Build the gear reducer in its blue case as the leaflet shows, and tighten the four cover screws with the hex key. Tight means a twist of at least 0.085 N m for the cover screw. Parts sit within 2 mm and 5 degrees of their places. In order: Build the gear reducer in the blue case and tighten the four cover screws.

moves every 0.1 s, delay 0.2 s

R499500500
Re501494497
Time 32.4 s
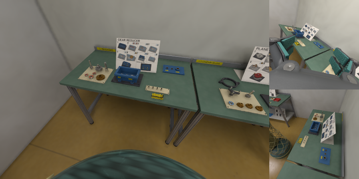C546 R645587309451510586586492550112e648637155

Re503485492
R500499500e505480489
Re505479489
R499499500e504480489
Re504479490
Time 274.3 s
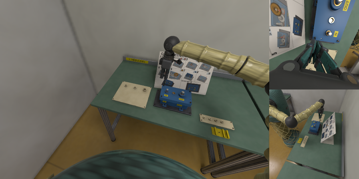C546 R551623403500600500456500410004e640568321

R500493500500468500500
R500496500500457500500e500501500
R500499501500452500500e499503501
R501500501500450500500
R501499501500450500500e500502500
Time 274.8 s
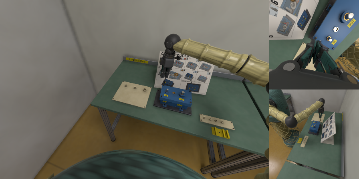C546 R551620403499600500506500400004e640567320

R500499500500449500500
R500500501500450500500e499503501
R501500501500449500500
R501500501500449500500e500504501
R501499501500449500500
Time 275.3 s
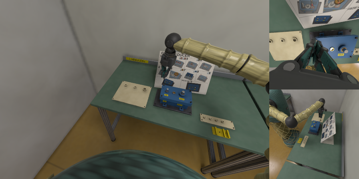C546 R551619404499600500584501446004e640567320

R500500501500450500500
R500502500500450500500e500505500
R501499501500450500500
R501500501500449500500
R500498501500449500500e499502501
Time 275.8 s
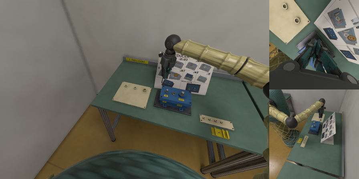C546 R552621404499600500593500537004e640570320

R500500501500450500500
R501500501500450500500
R501500501500450500500e499501501
R500500501500449500500
R500500501500449500500
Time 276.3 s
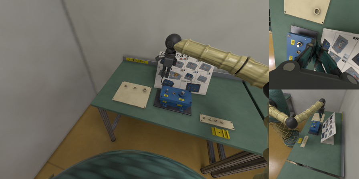C546 R552620405499600500525500597004e640570320

R500499501500449500500e499502501
R501499500500450500500
R501500500500450500500
R501500501500449500500e499501501
R500500501500449499500
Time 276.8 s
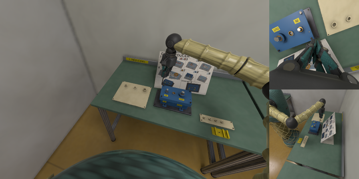C546 R553620405499600500436499577004e640571321

R500500501500450500500e499502501
R500499501500457500500
R500500500500466500500
R500499500500479500500
hold
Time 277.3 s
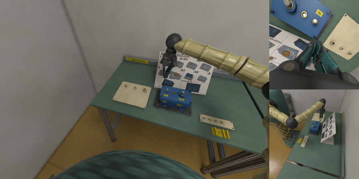C546 R553620406500600500400500500004e640572321

hold
R500500500500500500500
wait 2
R499501498500498500500
R499503497500497500500
R499503497500497500500
